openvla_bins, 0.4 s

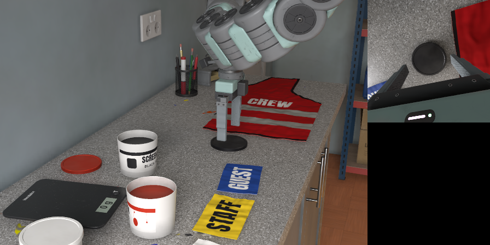R 122 16 1391, 0 94 35, 38 -32 87, 110. Base. Camera 539, 0 -94 -34

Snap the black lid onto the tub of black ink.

128 133 130 128 128 128 255 128 128 128
